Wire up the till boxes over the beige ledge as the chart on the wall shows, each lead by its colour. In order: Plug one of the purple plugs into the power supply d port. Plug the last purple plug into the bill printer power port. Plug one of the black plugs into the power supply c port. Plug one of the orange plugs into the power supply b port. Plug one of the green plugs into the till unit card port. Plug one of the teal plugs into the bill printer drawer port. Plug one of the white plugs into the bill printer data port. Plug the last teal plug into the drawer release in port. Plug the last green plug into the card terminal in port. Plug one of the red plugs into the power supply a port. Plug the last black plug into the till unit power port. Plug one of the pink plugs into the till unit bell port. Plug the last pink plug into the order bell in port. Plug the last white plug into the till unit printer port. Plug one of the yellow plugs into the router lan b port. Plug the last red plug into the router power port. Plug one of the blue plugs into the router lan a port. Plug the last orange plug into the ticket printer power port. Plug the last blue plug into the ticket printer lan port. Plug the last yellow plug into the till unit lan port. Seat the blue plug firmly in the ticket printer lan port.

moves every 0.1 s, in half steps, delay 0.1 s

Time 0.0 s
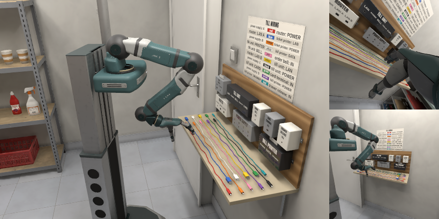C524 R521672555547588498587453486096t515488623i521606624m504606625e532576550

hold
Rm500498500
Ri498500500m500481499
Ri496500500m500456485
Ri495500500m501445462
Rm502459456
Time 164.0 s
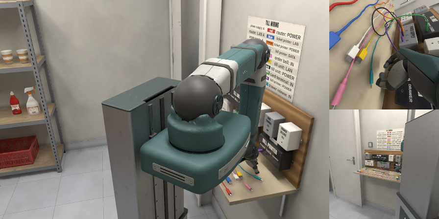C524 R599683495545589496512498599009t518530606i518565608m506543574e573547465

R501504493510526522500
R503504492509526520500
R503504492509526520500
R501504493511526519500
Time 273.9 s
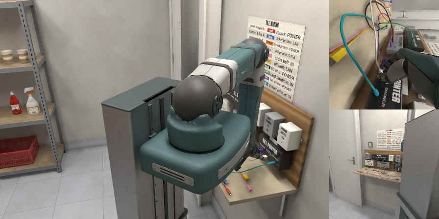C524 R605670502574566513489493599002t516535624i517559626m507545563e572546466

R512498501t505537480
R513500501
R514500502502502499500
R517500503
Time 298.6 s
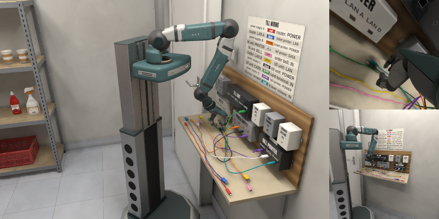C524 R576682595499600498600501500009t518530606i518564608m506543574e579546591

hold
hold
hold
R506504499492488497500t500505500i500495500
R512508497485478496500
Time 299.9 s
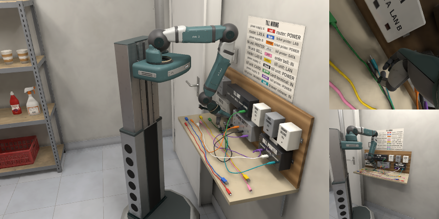C524 R584688594509596475594500534000t518535605i519556607m506543574e580552594

R500514500
R500514500
R500512500
R500508500
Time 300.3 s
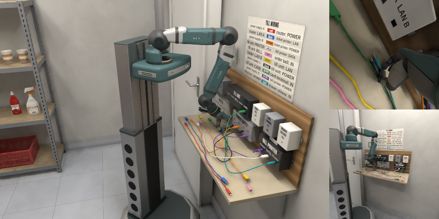C524 R584691594510596474594500535000t518537606i519558608m506543575e580555594

hold
hold
hold
R500504500t500488501i498511500
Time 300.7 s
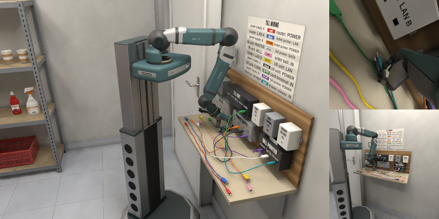C524 R584692594510596474594500535000t517537606i519558608m506543575e580556594

R497504499t500485501i498513500
Rt500485501i498513500
R496502500t500490500i498508500
R496502500i499505500
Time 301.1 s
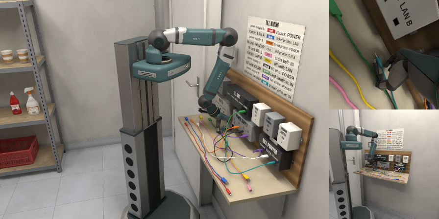C524 R584692593510596474594500535016t517525606i517569607m506543575e580556594

R496502500503502501500i499502500
R495502504510510502500t500499501i499500501
R496502511517520503500t500501501i499499501
R497502517521524504500t501502501i500498501
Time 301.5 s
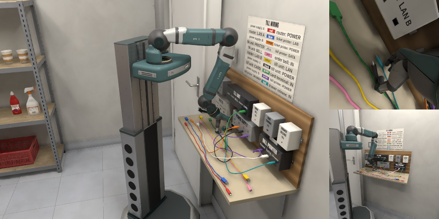C524 R584692594508597476595500532023t516520606i517573607m506543575e580556594

R497502519524526505500t502503500i500497500
R497502517522526505500t502504500i500497500
R498502514519524504500i500497500
R499502507512516503500t503504500
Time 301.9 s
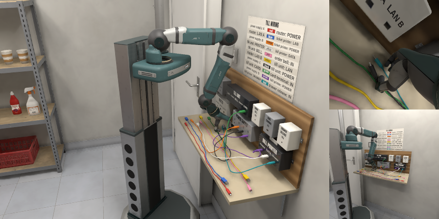C524 R583692598502600491599499514019t516522606i517570607m506543575e580555596

R499500503504506500500
hold
R500502500
Rt501501500
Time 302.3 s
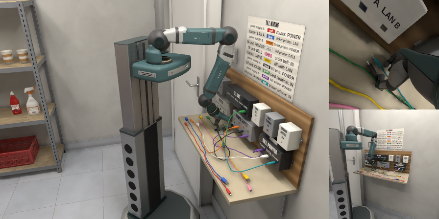C524 R582692599500600497600500507015t518526606i517568608m506543575e580555596

Rt500503500i500496500
R504502500
Rt499500500i500499500
R506502499t500505498i501496498m500500498
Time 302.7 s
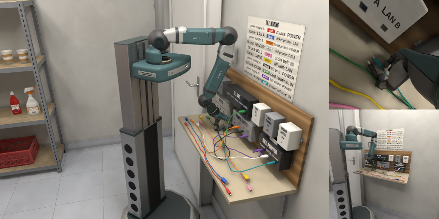C524 R582692600500600497600500507012t518527606i517565608m506543575e580555596

R506502499t501510497i502491496m500500497
Rt501515495i502487494m500500497
Ri501491496m500500497
R500500500t500494503i499507504m500500502
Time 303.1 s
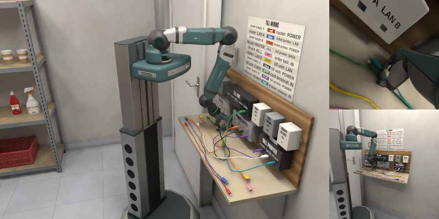C524 R583693600500600497600500507000t518535603i519557604m506543572e580555596

Rt500488505i498511505m500500502
Rt499487505i498510504
Rt499490503i499503501m500500502
Rt500501501i501496500
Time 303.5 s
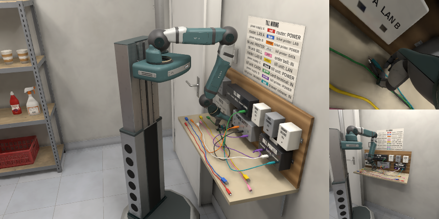C524 R583692600500600497600500507008t518530606i518564607m506543573e580555596

Ri501495500
Ri500495500
Rt500504499i500495500
Rt500504499i500495500
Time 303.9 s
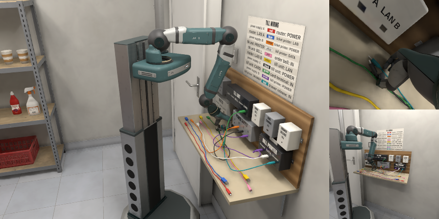C524 R583692600500600497600500507006t518530607i518560608m507543575e580555596

Ri501495500
Rt500504500i501495500
Ri501495500
Rt500504500i500495499
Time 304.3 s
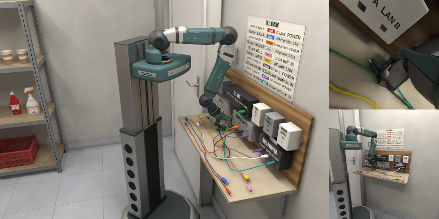C524 R583692600500600497600500507000t517534606i519554608m507543575e580555596

Rt500504500i500496499
Rt500504500i500496499
Rt500504500
Rt500502499i500498499m500500499
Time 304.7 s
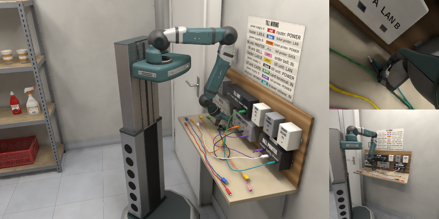C524 R583692600500600497600500507000t517536607i519551608m507543575e580555596

Rt501503498i501497498m500500497
R500502500504504500500
R500502500511516500500m500500497
R499502498518526501500m500500497
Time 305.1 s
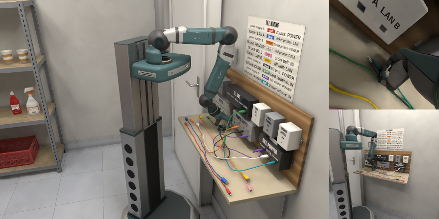C524 R583692600500600498600500506000t517536607i520551608m507543572e580555596

R499500498520530500500
R499500498521530497500m500501498
R499502498520528496500
R499502498520528496500
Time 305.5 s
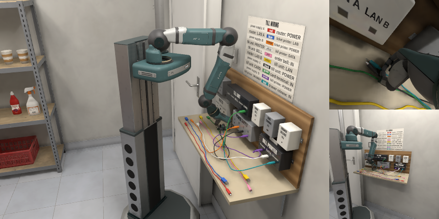C524 R583692600502599512599500485000t518536607i520551608m507543569e580556595

R497502499522528495500
R498502501521528493500
R500502500520526491500
R499502498521526488500
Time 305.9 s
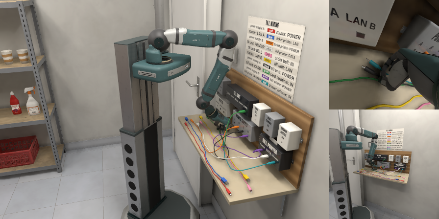C524 R583692601510596526594500465000t518536607i520551608m507544568e580560594

R499502498523526488500
R499502498519522489500
hold
hold
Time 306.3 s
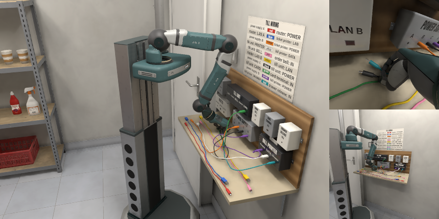C524 R584692601523590538586500449000t518536607i520551608m507544568e580565593

R500502500
hold
R500504500
R497504497
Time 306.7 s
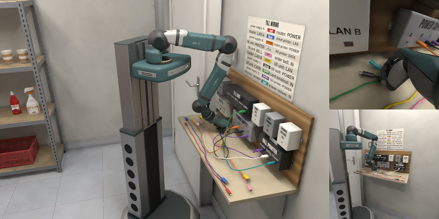C524 R584692601524589539585500448000t518537607i520551608m507544568e580565593

R490504491500502500500
R484504488500504500500
R479504483500506500500
R481504482500506500500
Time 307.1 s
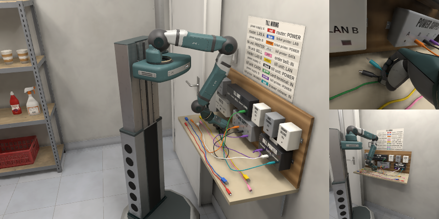C524 R582692600525589538584500446000t518537606i520550608m507544568e579566591

R491504480500506500500
R499504478500508500500
R505504476500508500500
R508504479500506500500
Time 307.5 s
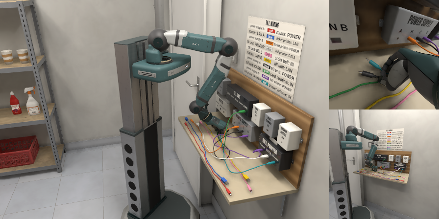C524 R580692596527589537581500442000t518536606i520550607m507544568e579567587

R508504488
hold
hold
hold
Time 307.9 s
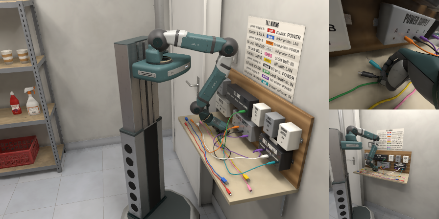C524 R581692593527589536580500440000t518536606i520550607m507544568e579567585

R493504503
R484504507500498500500
R475504509
R474504510500496500500
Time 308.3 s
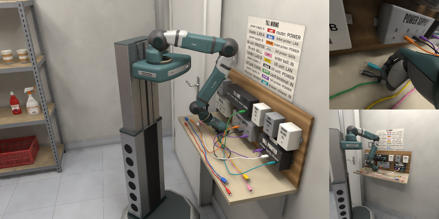C524 R580692593527589537580500440000t518536606i520551608m507544568e579568585

hold
R493504503
hold
hold
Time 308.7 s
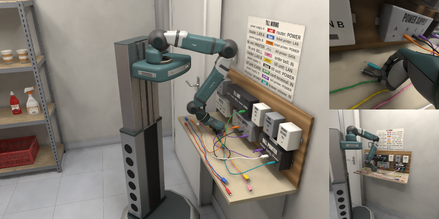C524 R577692595527589537581500441000t518537606i520551608m507544568e579569586

hold
R500500500500500500500
hold
hold
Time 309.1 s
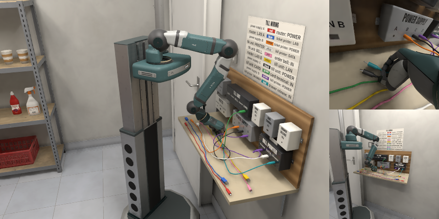C524 R576692595527589537581500441000t518537606i520551608m507544568e579569586

hold
R500500500
hold
hold
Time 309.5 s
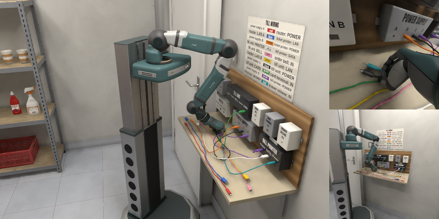C524 R577692595527589537581500441000t518536606i520551608m507544568e579569586

hold
R500502500t500503499
R498504501t500501499i500501499m500500501
Rt500497500i499508500m500499504
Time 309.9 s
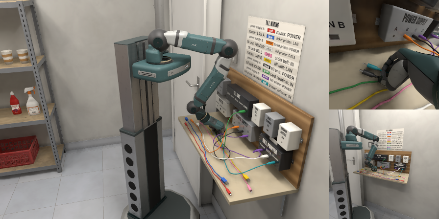C524 R577692595527589537581500441000t518537606i520551608m507544569e579569586

R500500500t500493502i498512500m500500505
R500490500t499492501i498511500m500500504
R499482498t500493501
R497474499501502497500
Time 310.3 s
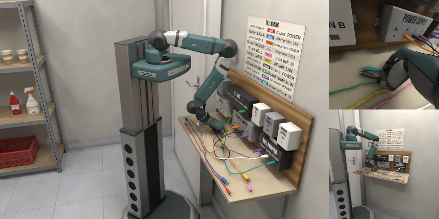C524 R576692595527589537581500441006t518532607i518562608m507544573e579568586

R496468502505504496500t500499500
R495468502508508494500
R493474503511510491500t500501499
R495486502508508494500
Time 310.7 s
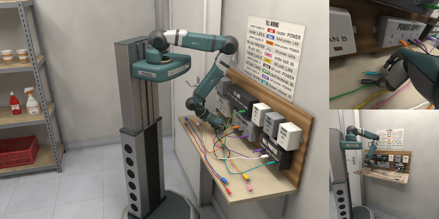C524 R576685595531587539579500438010t518529607i518564608m507544574e579564586

Rt500501500
hold
hold
R503504501491490504500
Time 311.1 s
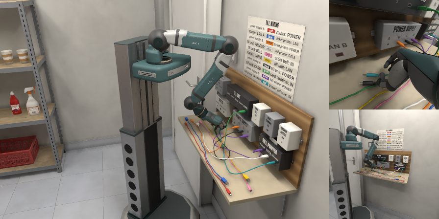C524 R575683595534585541577500436009t518530606i518564608m507544574e579565586

R506506504483480510500
R507508506480476513500
R507508506480476513500
R507508506481476511500
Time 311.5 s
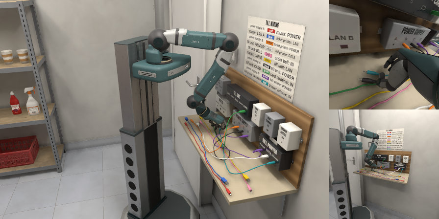C524 R576685596523591534585499447009t518530607i518564608m507544574e580561588

R509508505481476511500
R506516504484478509500
R503524503488484508500
R501526502493492505500
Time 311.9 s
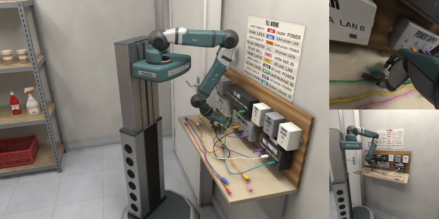C524 R577689597510597524593499463009t518530607i518564608m507544574e580559590

R501522502
R500514500
R500506500500500500500
R502502505500498500500
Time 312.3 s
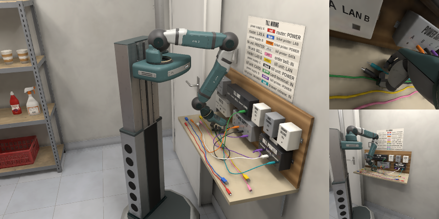C524 R577692597509597523593500464009t518530606i518564608m507544574e580561590

R503502512500496500500
R505502515500494500500
R507502516500494500500t500499500
R507502516499494498500
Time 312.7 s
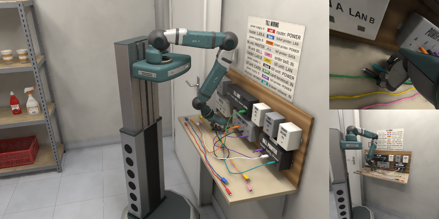C524 R578692599508597524595500468009t517531606i518564608m507544574e580561592

R506500513499496498500
R504500509500498500500t501499501
R502502504
hold
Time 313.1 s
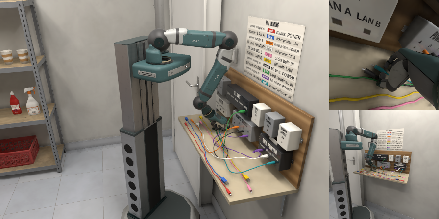C524 R579692602507597524596500470009t517530606i518564608m507544574e580560595

Rt501499501
hold
R502502504500498500500
R503500512500496500500t501499501
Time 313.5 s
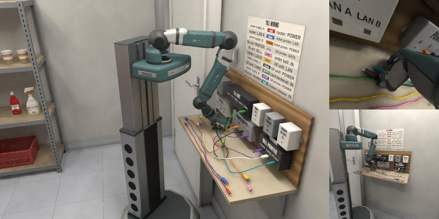C524 R579692602507597524596500470009t517530606i518564608m507544574e580560595

R504500514499496498500
R504502509
R502502504500498500500
hold
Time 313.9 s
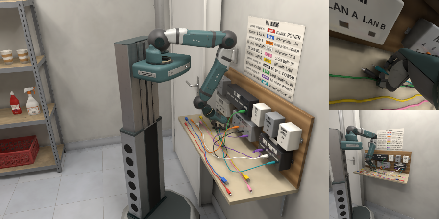C524 R579692604507597524596500473010t518529606i518564608m507544574e580560597

hold
hold
R500502504
R500502509502498499500
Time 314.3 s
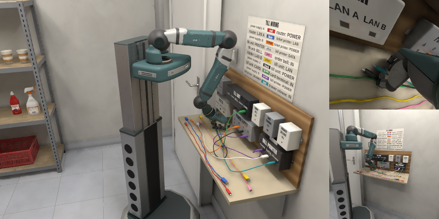C524 R579692604507597524596500473010t518530606i518564608m507544574e580560598

hold
hold
hold
Rt500505500i500495500
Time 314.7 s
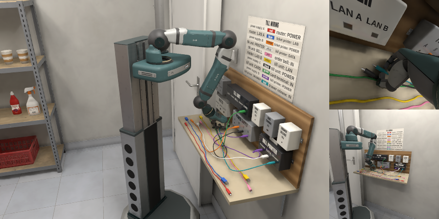C524 R579692606507597524597500474009t518530606i518564608m507544574e580560599

hold
Ri501495500
Ri501495500
Ri501495500
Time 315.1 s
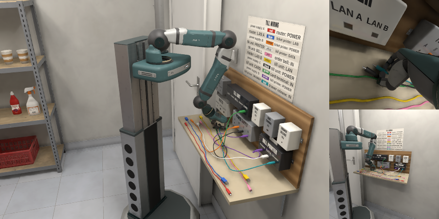C524 R579692606507597524597500474003t518533607i518559608m507544574e580560599

Rt499502500i500495500
Rt500499499i500499499
Rt500502499i500498499m500500498
Rm500500497
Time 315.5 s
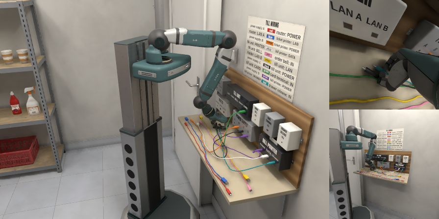C524 R579692606507597524597500474002t518533606i519556608m507544574e580560599

Rm500500497
R500500500m500500497
Ri501497499
Rm500500498
